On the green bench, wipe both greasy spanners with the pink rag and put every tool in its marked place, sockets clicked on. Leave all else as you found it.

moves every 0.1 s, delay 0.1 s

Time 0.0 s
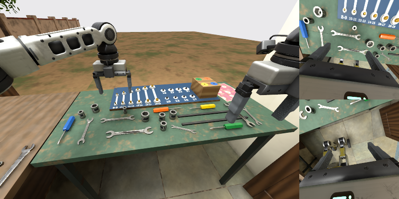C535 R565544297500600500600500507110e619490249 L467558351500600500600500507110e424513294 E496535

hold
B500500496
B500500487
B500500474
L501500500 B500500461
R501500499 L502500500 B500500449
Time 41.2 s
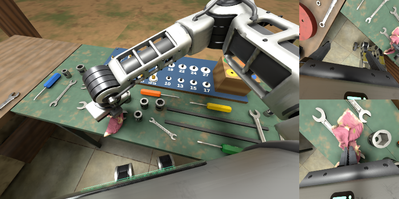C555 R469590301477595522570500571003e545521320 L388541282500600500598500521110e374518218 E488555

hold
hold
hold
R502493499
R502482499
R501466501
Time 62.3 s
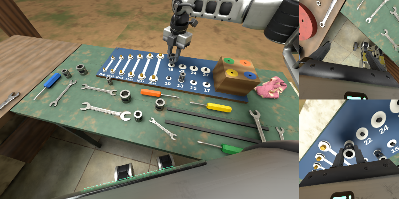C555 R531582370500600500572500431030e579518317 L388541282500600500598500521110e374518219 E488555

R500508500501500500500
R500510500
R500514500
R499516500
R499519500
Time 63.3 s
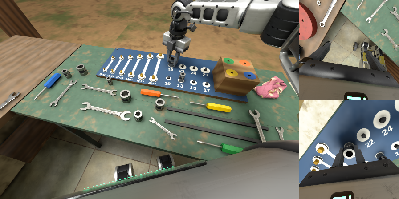C555 R531585370500600500572500431030e579520317 L388541282500600500598500521110e374518219 E488555

hold
hold
hold
R499497500500499501517
hold
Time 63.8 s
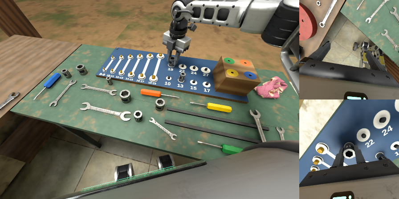C555 R531584370500600501573501431047e579519317 L388541282500600500598500521110e374518219 E488555

hold
hold
R501500500
R500491500
R497482497500501499503e500489499
R486480486500502499500e499485499
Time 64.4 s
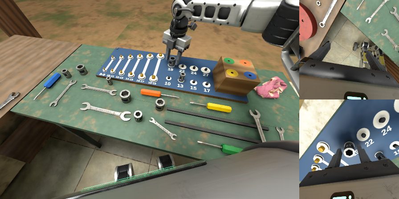C555 R531582370499600501573501431047e580517317 L388541282500600500598500521110e374518219 E488555

R474484474500504500503
R466492466500505500500
R463499462500505500503
R461502461499505500500
R461502461499506501503
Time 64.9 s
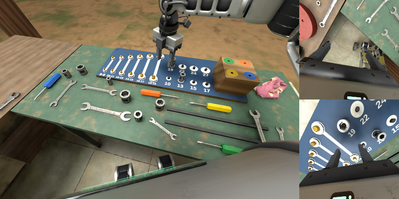C555 R515577355500600501567500426056e576513318 L388542282500600500598500521110e374518219 E488555

R461502461500506501500
R461502461500506500503
R461502461499506500500e471495504
R461502462499506500503
R461502462500505500500
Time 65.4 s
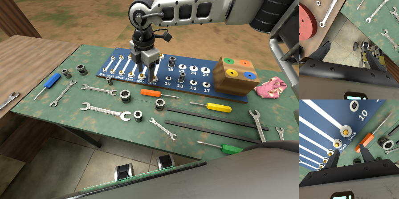C555 R494577334500600500559500419065e562511320 L388541282500600500598500521110e374518219 E488555

R463502463500505500500
R471502470500504501500
R480501480500503501500
R490500490
R497500497499501500503
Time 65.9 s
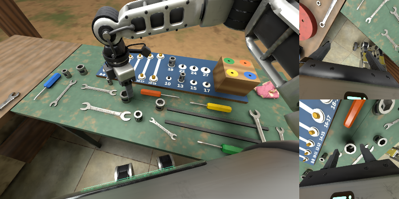C555 R479578318500600501552501415065e550511320 L388541282500600500598500521110e374518219 E488555

hold
R500500501500500500500
hold
R500500500
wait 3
R500507500
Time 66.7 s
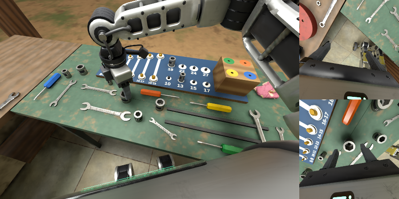C555 R479578318500600500552500415068e550511320 L388541282500600500598500521110e374518219 E488555

R500514500
R500520500
R500522500
R500519500
R500511500
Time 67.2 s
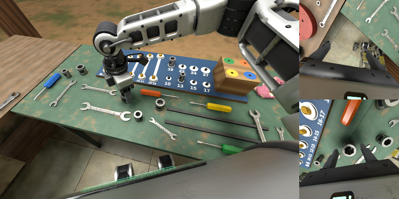C555 R479587318500600500552500415068e549516320 L388541282500600500598500521110e374518219 E488555

R500504500
R500501500
hold
R500500500500500500460
R500500500500500500460
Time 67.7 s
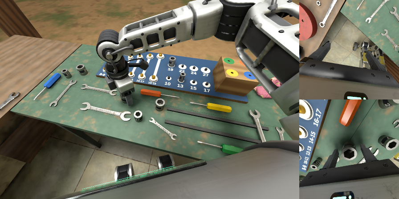C555 R479589318500600500552500415063e549517320 L388541282500600500598500521110e374518219 E488555

R500500500500500500460
R500500500500500500460
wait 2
R500494500
R500484500
R505472502500501500500
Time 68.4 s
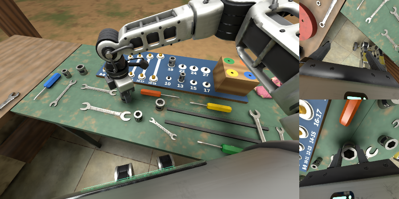C555 R479586318500600500552500415040e549516320 L388541282500600500598500521110e374518218 E488555

R513462505500503500500
R525465511500506500500
R539479518500509500500e540485497
R549491522500511500500
R552495523500513500500
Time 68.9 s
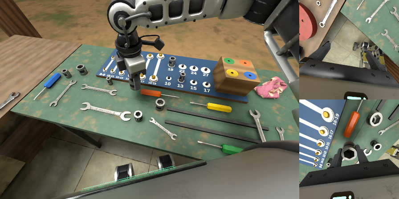C555 R495573325500600500541500409040e566508319 L388541282500600500598500521110e374518219 E488555

R552495524500513500500
R552496524500512500500
R552496524500512499500
R552496523500513499500
R552495523500513500500
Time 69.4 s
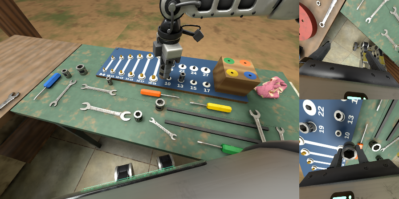C555 R523571338500600500518500402040e590509312 L388541282500600500598500521110e374518219 E488555

R552495523500512500500e532500481
R552496524500512500500
R551496524500513500500
R552496523500513499500
R552495523500512499500
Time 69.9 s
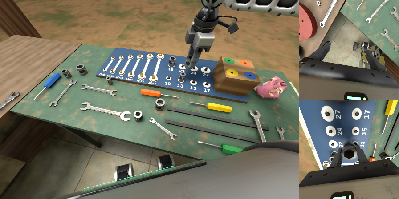C555 R551569350500600500494500400040e605511302 L388541282500600500598500521110e374518219 E488555

R550497523500512500500
R547502521500511500500
R537511517501509500500e506503495
R521520510501505499500
R509524504500502499500
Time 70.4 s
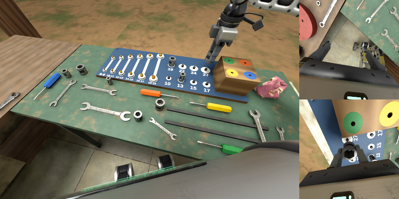C555 R572573360500600500477500403040e609514298 L388541282500600500598500521110e374518219 E488555

R502523501
R499516500
R499507500
hold
hold
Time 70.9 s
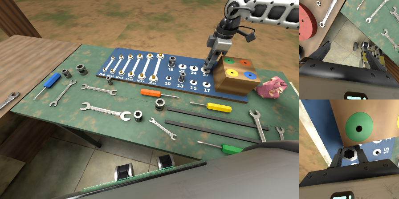C555 R573580360500600500477500403040e609516299 L388541282500600500598500521110e374518219 E488555

hold
R500502499
R500506499
R501508499
R500508500
R500509500
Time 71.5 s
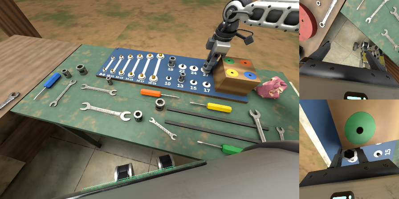C555 R573583360500600500477500403040e609517299 L388541282500600500598500521110e374518219 E488555

R500513500
R500516499
R500519499
R500520499
hold
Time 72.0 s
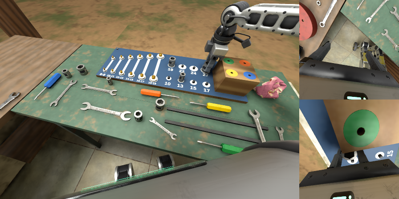C555 R573585361500600500477500403040e609518300 L388541282500600500598500521110e374518219 E488555

R501507499
R501498499
R500495499
hold
hold
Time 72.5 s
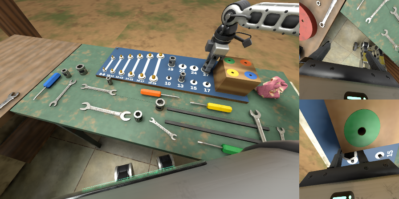C555 R573585360500600500477500403040e609518299 L388541282500600500598500521110e374518218 E488555

hold
R500496500500500500517
hold
hold
hold
R500499499
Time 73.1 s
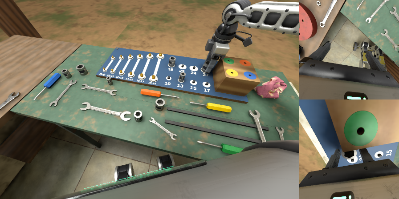C555 R573584360500600500477500403057e609518299 L388541282500600500598500521110e374518219 E488555

R500490499
R499481499
R493472494
R484469486
R473480477e502489496
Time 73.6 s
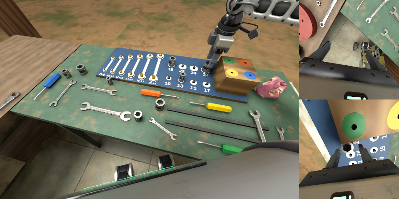C555 R570573357500600500477500403057e610514298 L388541282500600500598500521110e374518219 E488555

R464495469
R460504465
R459506465500500500503
R459506465
R459505465
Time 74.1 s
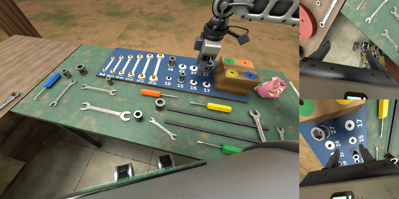C555 R549574339501600501477501403060e608513299 L388541282500600500598500521110e374518219 E488555

R460505465e485495513
R460505465e482495515
R459505465e478494517
R459506464
R460505465
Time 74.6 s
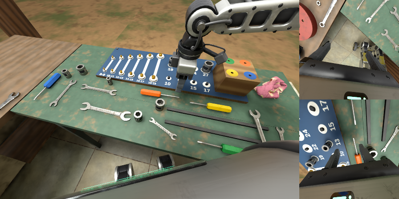C555 R527576320501600501477501403060e597510308 L388541282500600500598500521110e374518219 E488555

R462505467
R469504474
R479503482
R490501491
R497501497
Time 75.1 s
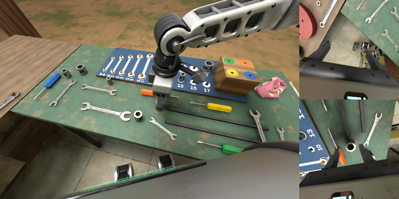C555 R513578308501600501477501403060e583509315 L388541282500600500598500521110e374518219 E488555

hold
R500500500
R500501500
R500506500
R500513500
R500520500e498506502
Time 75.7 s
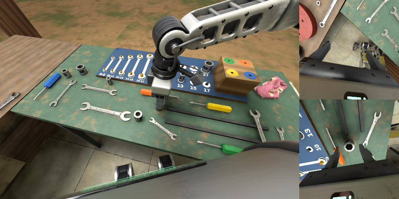C555 R513580308500600501477501403060e583511315 L388541282500600500598500521110e374518219 E488555

R500523500
R500517500
R500510500
R500505500
hold
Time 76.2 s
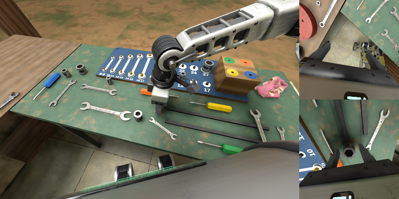C555 R513588308500600500477501403060e582514316 L388541282500600500598500521110e374518219 E488555

hold
R500500500500500500460
R500500500500500500460
R500500500500500500460
hold
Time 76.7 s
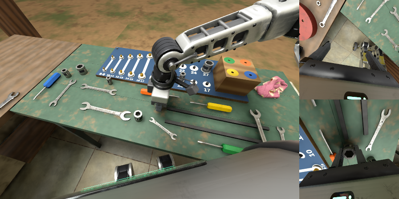C555 R513588308500600500477501403034e582514316 L388541282500600500598500521110e374518219 E488555

R500498500
R500491500
R500481501
R503470505
R506463511
R513470524
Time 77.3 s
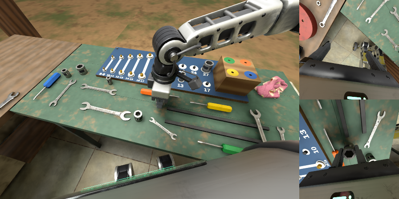C555 R514579309500600501477501403034e585509314 L388541282500600500598500521110e374518219 E488555

R520481537
R524489544
R525493545e516501492
R525495545500500500500e511500494
R525495546
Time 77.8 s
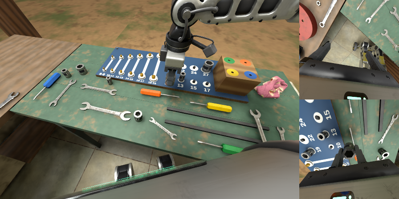C555 R525571330500600500477500403034e594509309 L388541282500600500598500521110e374518219 E488555

R525494546
R525494545
R524494545
R524496544
R522502540
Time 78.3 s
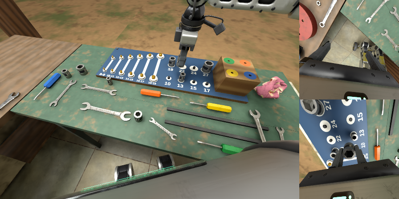C555 R538569354500600499477499403034e594510310 L388541282500600500598500521110e374518219 E488555

R518509534
R511517522
R504523510
R501523502
R500518501
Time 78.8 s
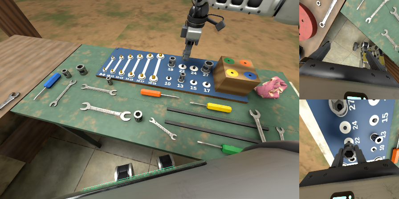C555 R545577367500600500477500403034e591515312 L388541282500600500598500521110e374518219 E488555

R499509500
hold
R499500499
hold
hold
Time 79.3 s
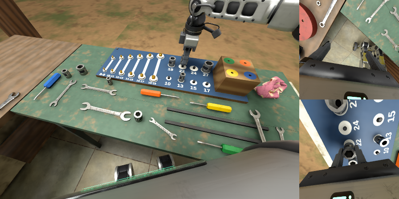C555 R545580367500600500477500403034e591516312 L388541282500600500598500521110e374518219 E488555

hold
R501502500
R501505500
R500508499e500501500
R500509499e500501500
R500510500e499503501
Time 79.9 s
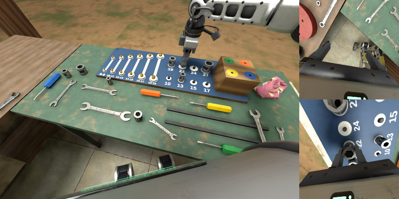C555 R545583367500600500477500403034e591517312 L388541282500600500598500521110e374518219 E488555

R500513500e498503501
R500516499e498504501
R500519499e499508501 Le501498500
R500520499
hold
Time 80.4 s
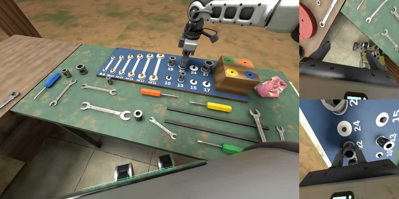C555 R545585367500600501477501403034e591518313 L388541282500600500598500521110e374518219 E488555

R501508499
R501499499
R500497499
R500496499
hold
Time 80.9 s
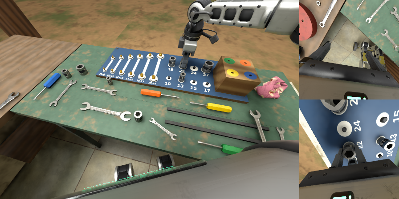C555 R545585367500600500477500403034e591517312 L388541282500600500598500521110e374518218 E488555

hold
R500497499500500500517
hold
hold
hold
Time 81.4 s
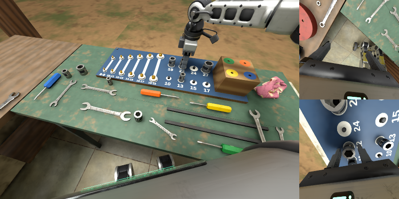C555 R545585367500600500477500403051e591517312 L388541282500600500598500521110e374518218 E488555

R500499500
R500490500
R499480500
R492471495
R484468489
R471478480
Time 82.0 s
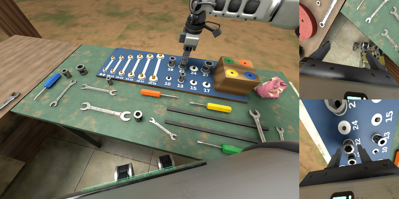C555 R543575365500600500477500403051e591513312 L388541282500600500598500521110e374518218 E488555

R461492473500501500497
R456501470
R455502470e480494508
R455503470e478494508
R456502470e474497509
